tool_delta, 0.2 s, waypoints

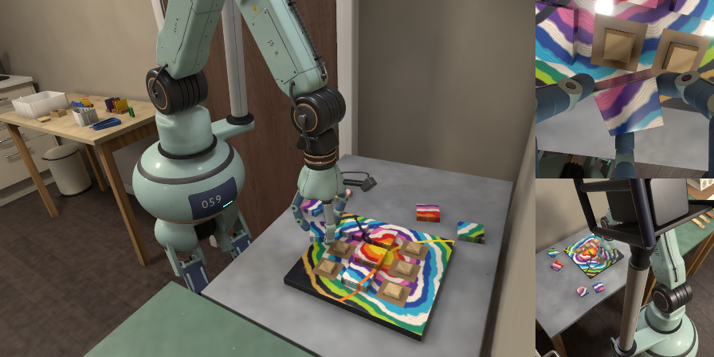R 65 451 593, 0 100 0, -81 0 -59, 56, tips 0 -36 146, 32 18 147, -31 18 147. Base. Camera 525, -5 48 88, 99 11 0

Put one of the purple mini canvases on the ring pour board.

R520479505501500532485t500503500i497498500m503498499 B500500500
